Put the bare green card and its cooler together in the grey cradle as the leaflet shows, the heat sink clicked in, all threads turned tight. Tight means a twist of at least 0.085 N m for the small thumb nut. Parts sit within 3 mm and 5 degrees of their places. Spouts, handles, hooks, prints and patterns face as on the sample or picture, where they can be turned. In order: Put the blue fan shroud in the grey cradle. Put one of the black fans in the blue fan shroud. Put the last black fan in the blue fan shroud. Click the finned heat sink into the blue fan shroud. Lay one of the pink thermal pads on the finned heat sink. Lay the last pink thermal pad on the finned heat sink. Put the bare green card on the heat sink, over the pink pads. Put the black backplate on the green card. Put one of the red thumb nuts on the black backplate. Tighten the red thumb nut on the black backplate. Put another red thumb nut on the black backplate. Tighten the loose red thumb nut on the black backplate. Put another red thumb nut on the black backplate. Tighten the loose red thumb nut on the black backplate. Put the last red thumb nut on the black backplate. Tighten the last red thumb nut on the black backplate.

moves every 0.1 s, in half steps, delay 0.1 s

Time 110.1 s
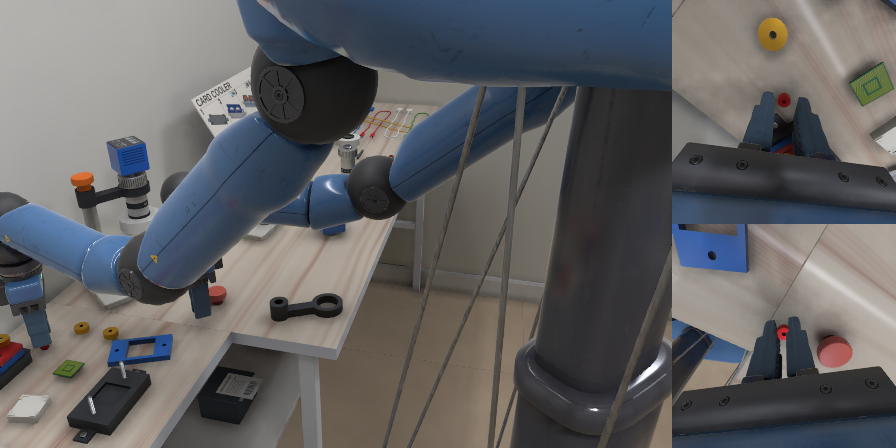C527 R435656470500600500457500590012e514593456 L370660453500600500543500410024e439600414

R535474492 L502516500
R549484491 L502508500500500500476
R557492489 L500502500
R557496489
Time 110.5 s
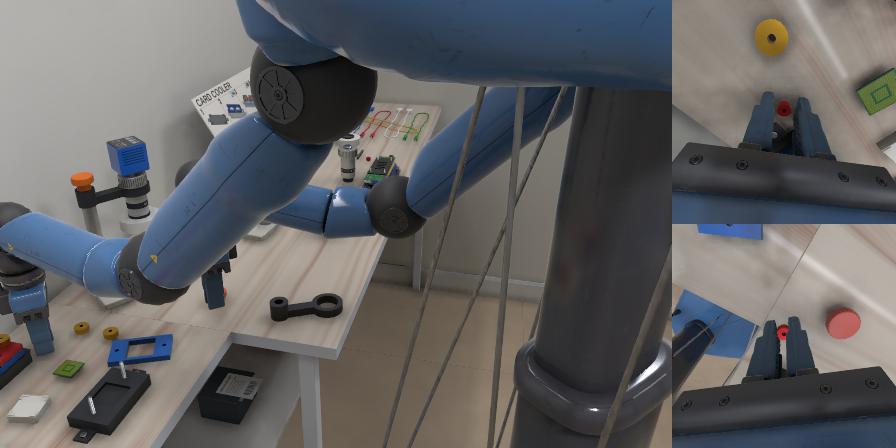C527 R445652469500600500457500590012e523603455 L370663453500600500543500410024e439600414

R543500492
R528500496
R514500497
hold
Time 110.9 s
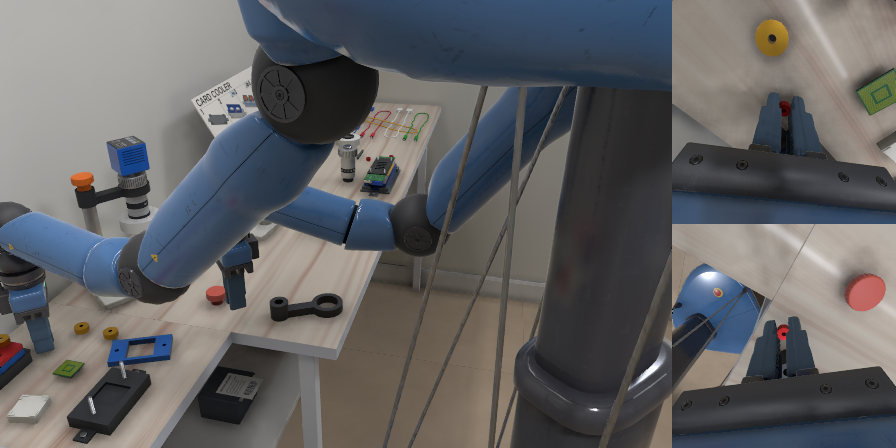C527 R452652467500600500457500590012e529607454 L370663453500600500543500410013e439600414

hold
hold
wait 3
L500492500
L500484500
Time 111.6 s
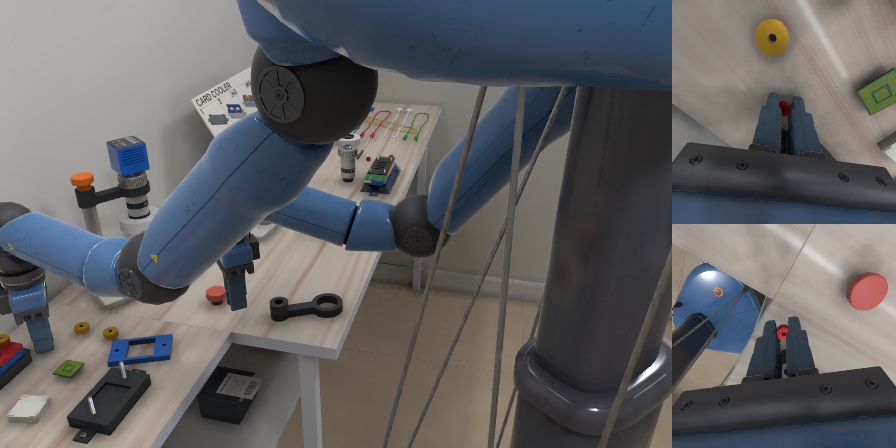C527 R452652467500600500457500590012e529607454 L370662453500600500543500410013e439600414

L502470500
L502458500502500502500
L498444500506500507500
L496432501507500515500
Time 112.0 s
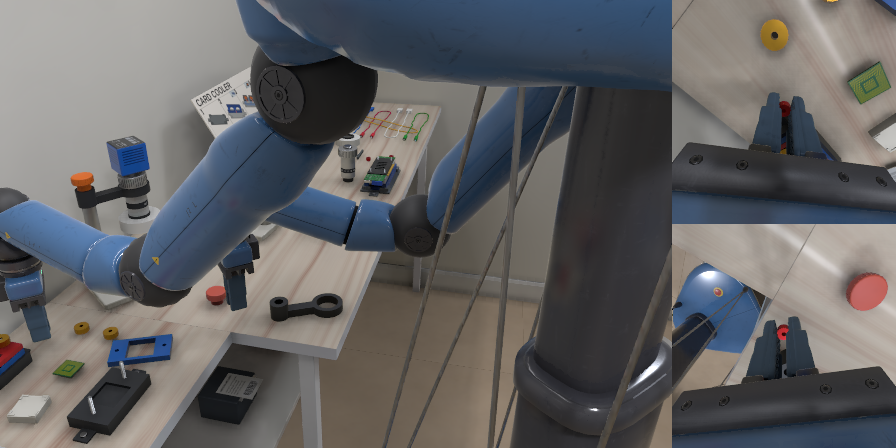C527 R452652467500600499457501590012e529607454 L369653453497600502543503410013e440601413

L497422503511500520500
L495418503514500526500
L495424503514500526500
L495432503513500524500
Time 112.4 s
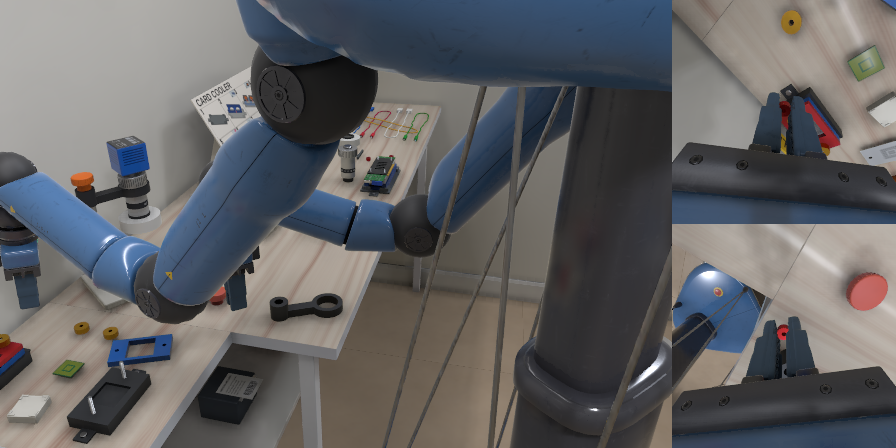C527 R452652467500600500457500590012e529607454 L368634454477597513540521411013e446606410

L495450503510500518500
L496470501507500511500
L498486500
hold
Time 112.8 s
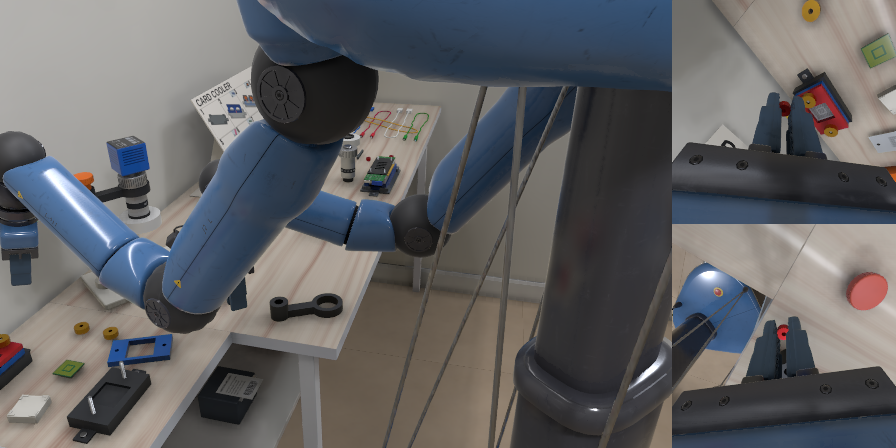C527 R452652467500600500457500590012e529607454 L368628454470594517539528412013e447608409

hold
R500496500 L500496500
R500486500e500488500 L500486500e500488500
R500472500e500472500 L500472500e502472500
R502460500e500462500 L500460500e500460500
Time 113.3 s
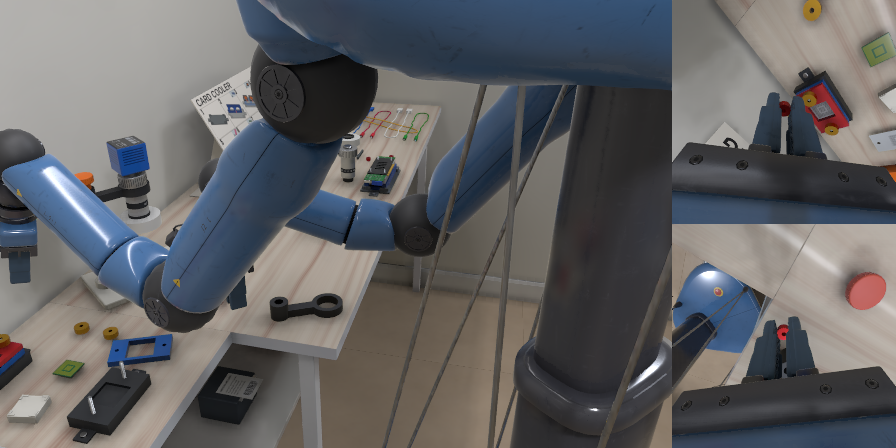C527 R452650467500600500457500590012e529604454 L367626454470594517539528412013e447605409

R502452500e500460500 L502450500e498458500
R502452500e500460500 L502450500e498460500
R500458500e500460500 L500458500e500460500
R500458500e500460500 L500460500e500460500
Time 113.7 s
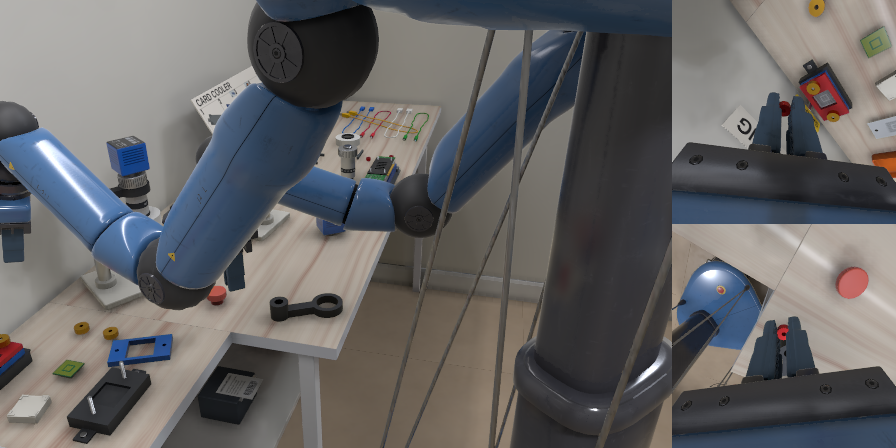C527 R452640467500600500457500590012e529595454 L368615454470594517539528412013e447595409

R500458500e500460500 L500460500e500460500
R500460500e500460500 L500460500e502460500
R500462500e500460500 L502460500e502460500
R500460500e500460498 L502460500e502460500
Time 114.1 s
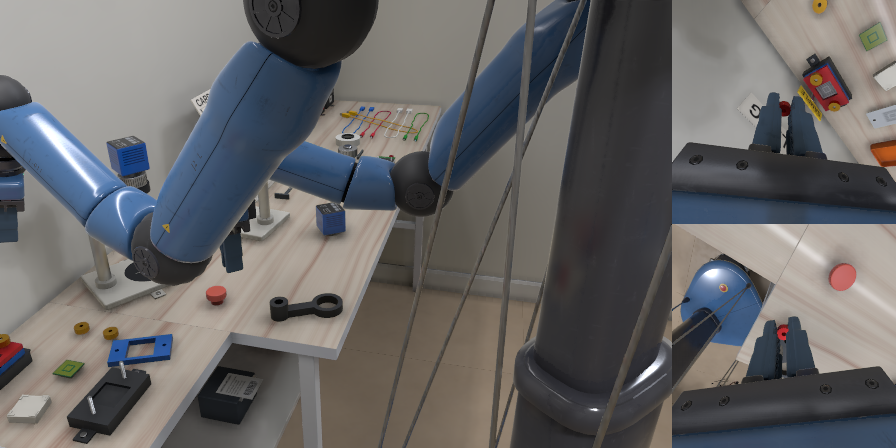C527 R452631467500600500457500590012e529586454 L367607455470594517539528412013e447586409

R502460500e500460498 L500460500e500460500
R502460500e502460498 L500460500e500460500
R500464500e502460498 L500462500e502462498
R500472500e502462500 L500472500e505464497
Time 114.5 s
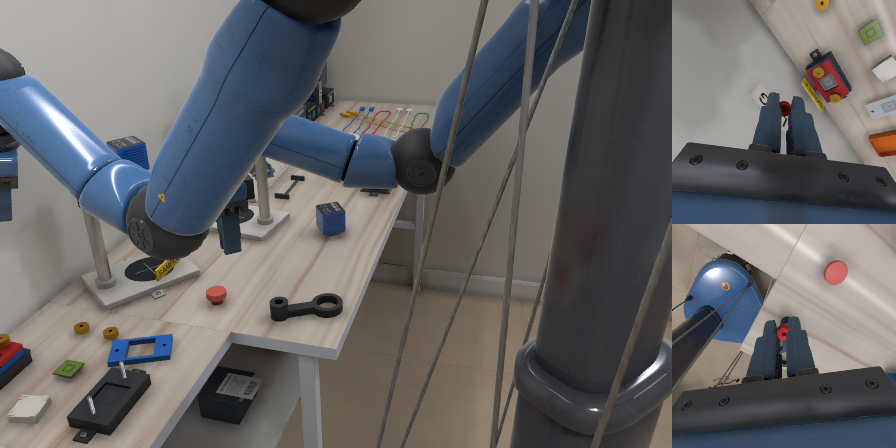C527 R452621467500600500457500590012e529577454 L368597455470594517539528412013e447577409

R500484500e502474500 L500484500e505476497
hold
hold
L500498500
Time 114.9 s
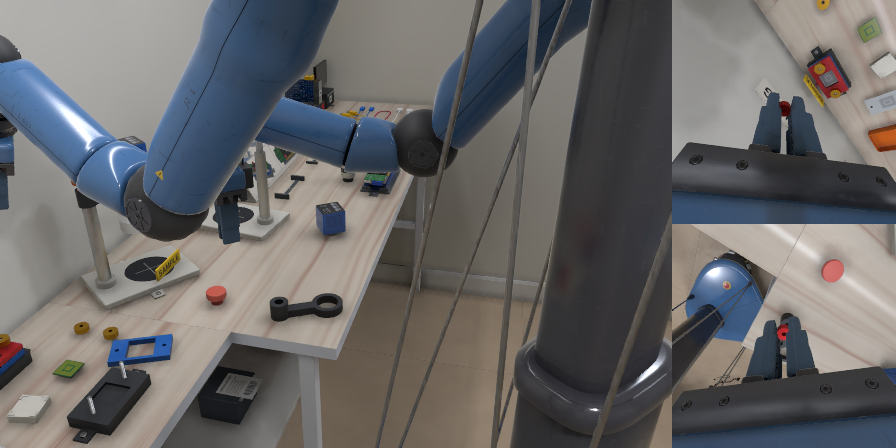C527 R452619467500600500457500590012e529574454 L368595454471594517539528412013e447574409

hold
hold
B498498500
B491492500
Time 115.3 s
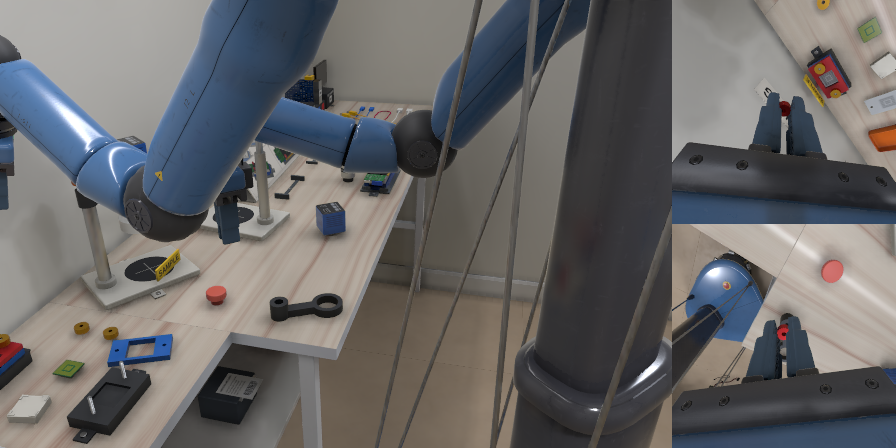C527 R452619468500600500457501590012e530574454 L367595455471594517539528412013e448574409

B481484500
B471477500
R513492495 B464471500
B460467500
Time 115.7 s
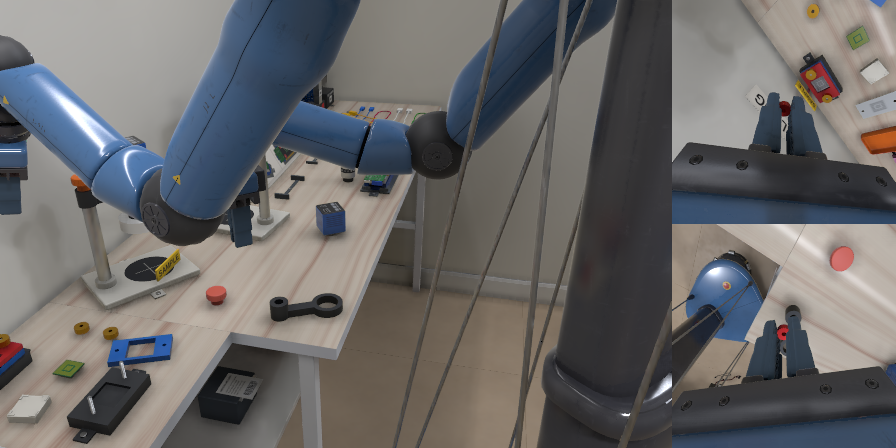C527 R465620464501600499457501590012e544574450 L381596451471594517539527412013e462574405

B459465500
B461467500
B466471500
B472477500
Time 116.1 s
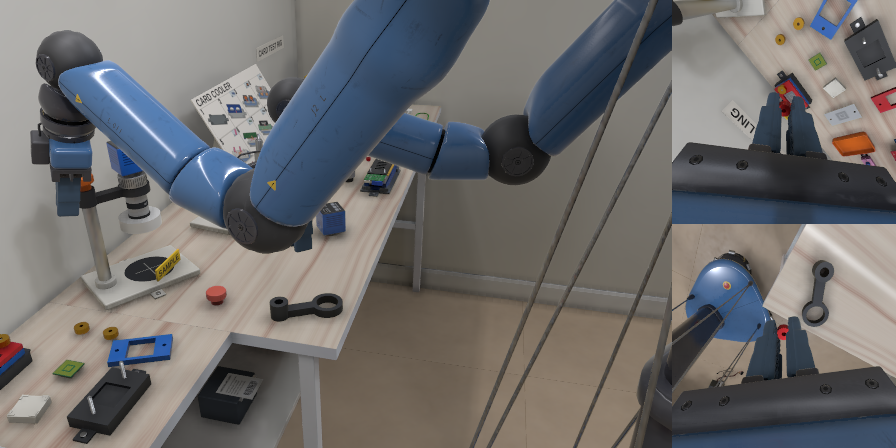C527 R487618458500600500457500590012e566574444 L403594445470594517539528412013e484574399

B480484500
B490492500
B498497500
B503498500
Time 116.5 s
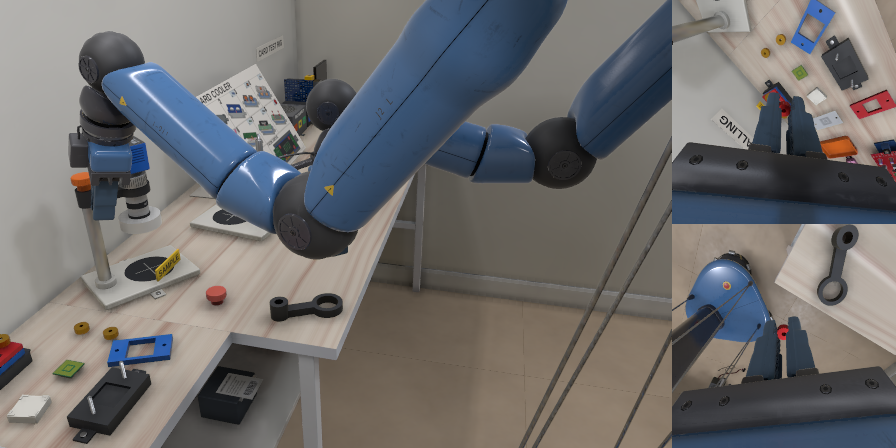C527 R497618455500600500457500590012e573574442 L412594442470594517539528412013e491574397

B505495500
B507492500
B509488500
B511485500
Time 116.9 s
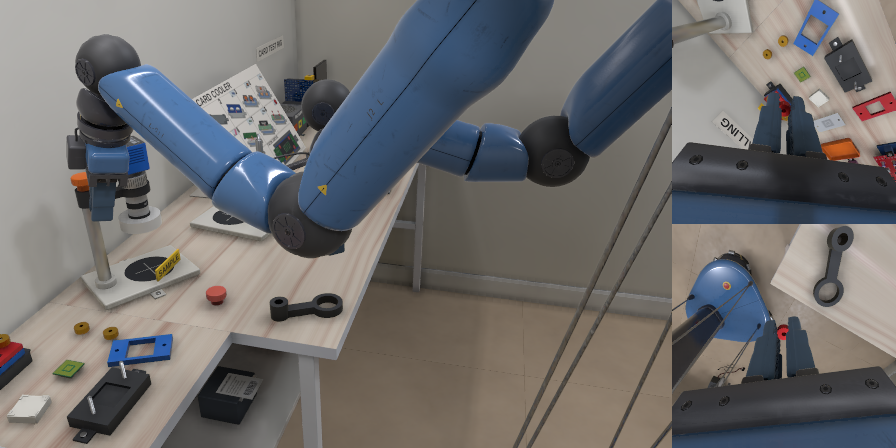C527 R495619459500600500457501590012e574574446 L411595446471594517539528412013e492574401

B513483500
B516481500
B518478500
B520476500
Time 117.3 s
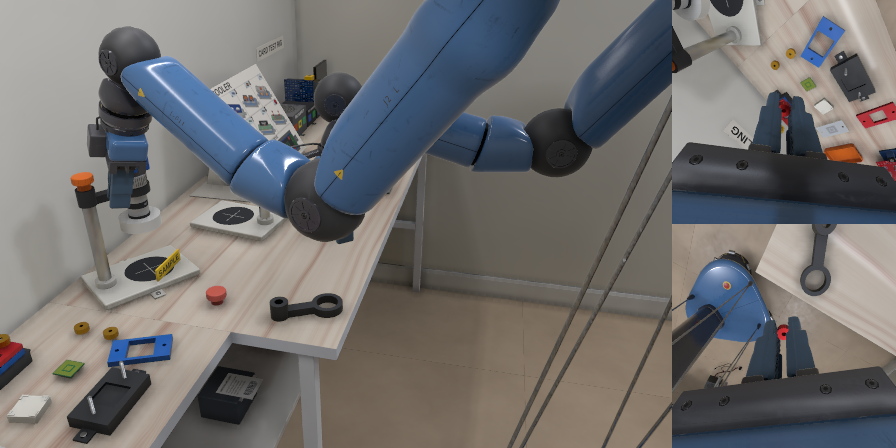C527 R499619468500600500457500590012e577574457 L415594455470594517539528412013e495574412

B522474500
B524472500
B525470500
B527467500
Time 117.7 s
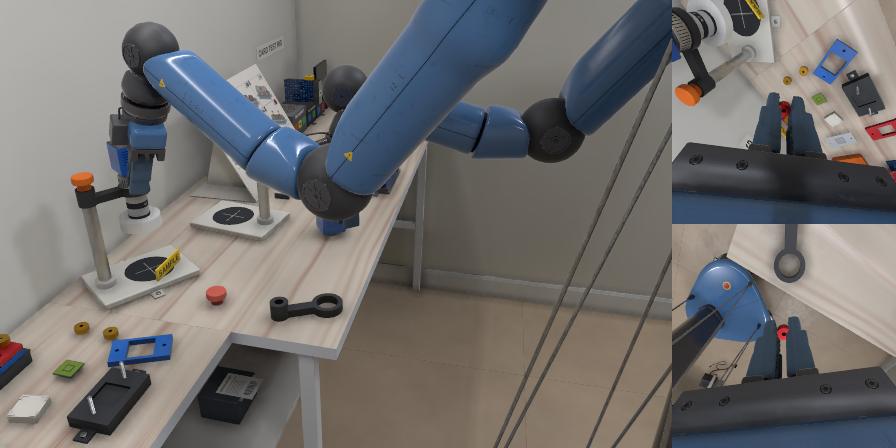C527 R503619484500600500457500590012e581574472 L419595471471594517539528412013e499574428

B529465500
B530464500
B531463499
B533461499
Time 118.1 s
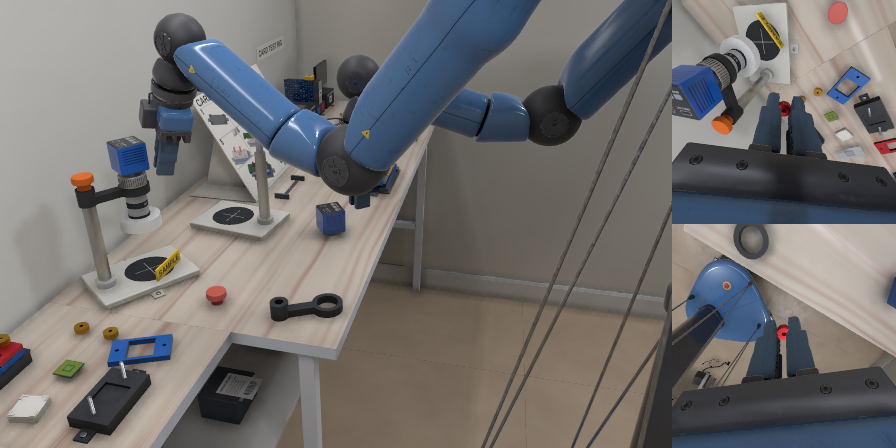C527 R509619503500600500457500590012e587574492 L424595491471594517539528412013e505574448

B534460500
B534459500
B535458500
B536457500
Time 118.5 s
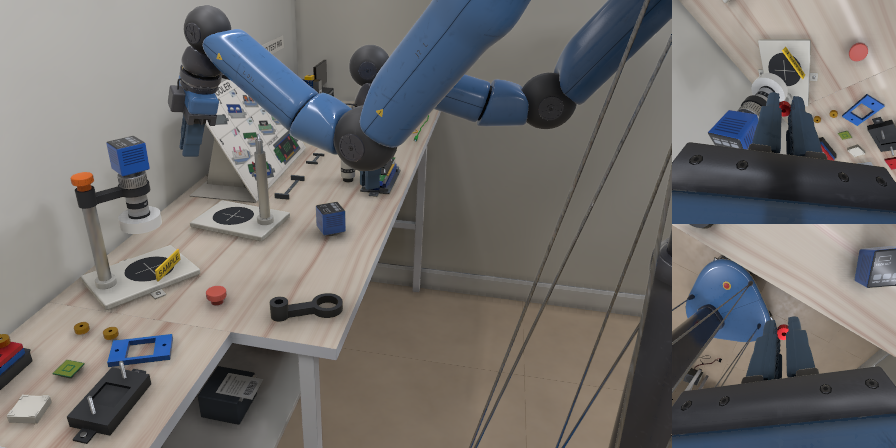C527 R515619526500600500457500590012e593574516 L431595514471594517539528412013e511574471

B536457500
B536457500
B536457500
B536456500
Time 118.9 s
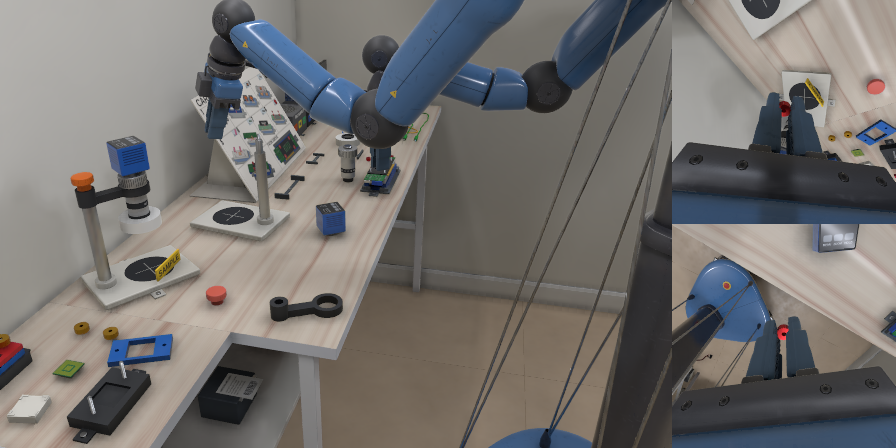C527 R522619551500600499457501590012e600574540 L437595538471594517539528412013e518574495

B536457499
B536457499
B536458500
B535458500
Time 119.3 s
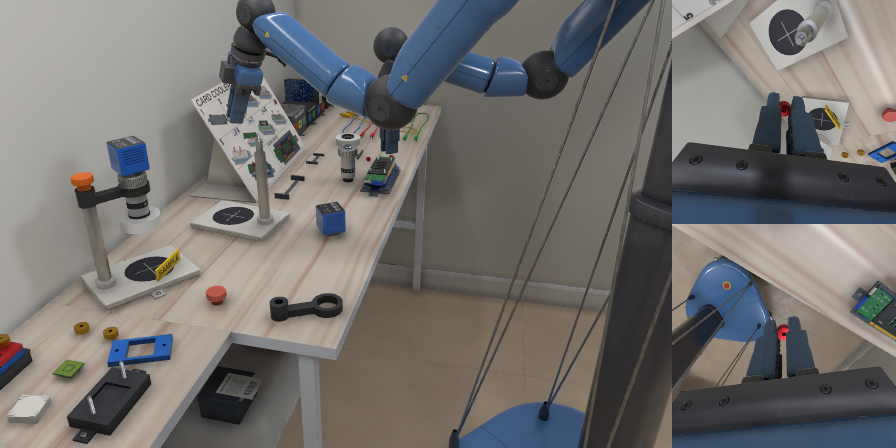C527 R528619575500600500457500590012e607574564 L444595563471594517538528412013e525574520

B534459500
B533460500
B532462500
B530464500
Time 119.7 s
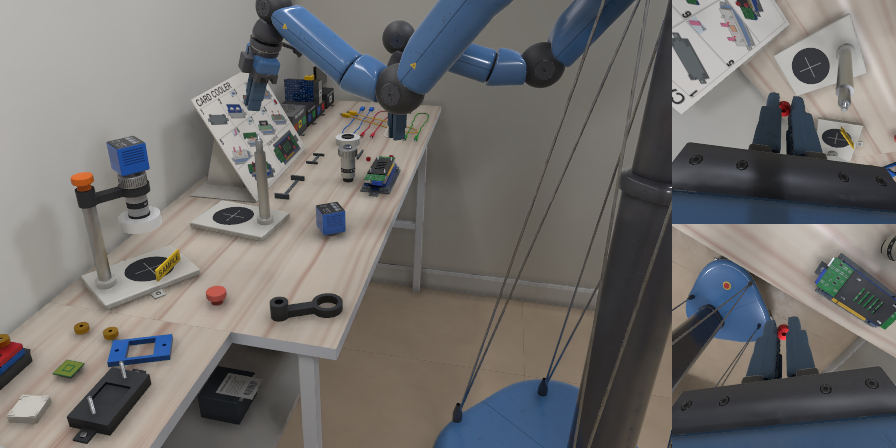C527 R535619598500600499457501590012e613574587 L450595586471594517539528412013e531574542

B529465500
B528467500
B527468500
B525470500
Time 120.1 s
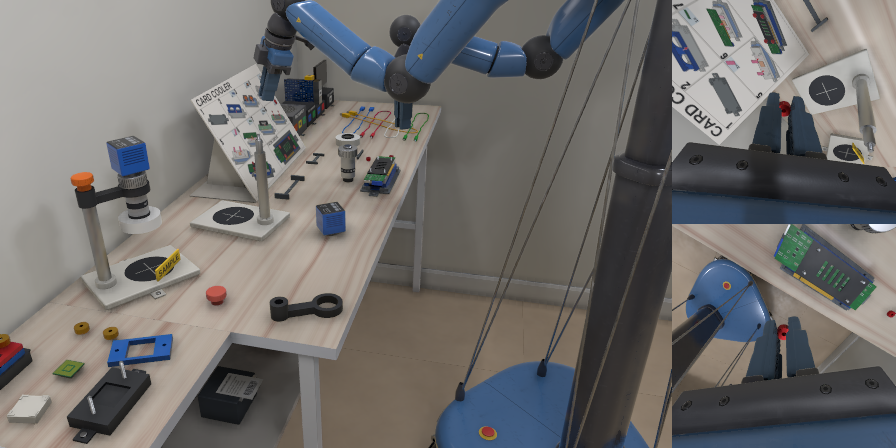C527 R540619617500600499457501590012e618574606 L456595605471594517539528412013e536574561

B523472499
B521475499
B519478500
B516480500
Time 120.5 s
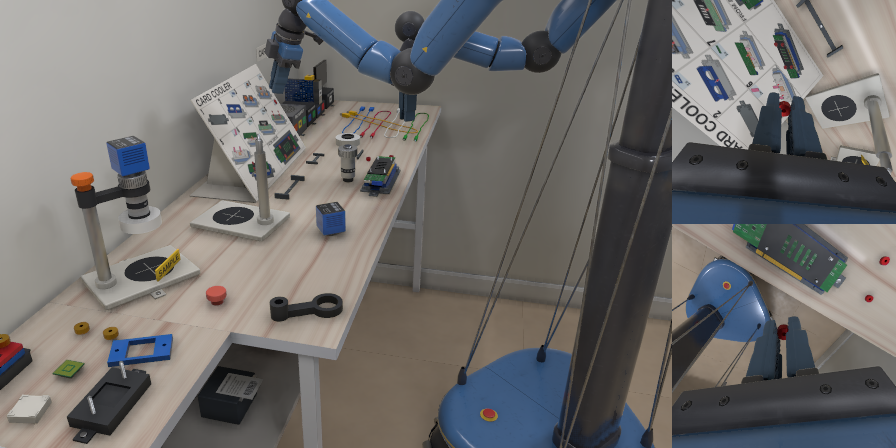C527 R544619633500600499457501591012e622574620 L460595621471594517538528412013e540574576

R499498496502500500500 B514482500
B513485500
B511488500
B508490500
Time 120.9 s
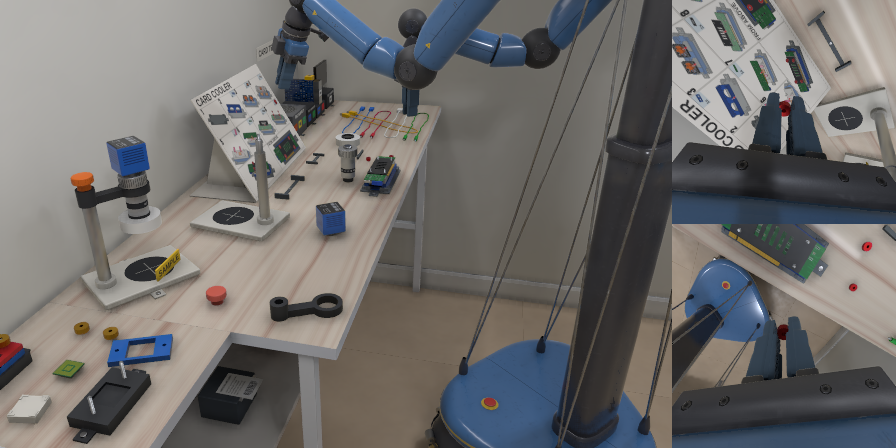C527 R547619642500600500457500590012e624574628 L463595630471594517538528412013e542574584

B506493500
B504496500
hold
B504504500
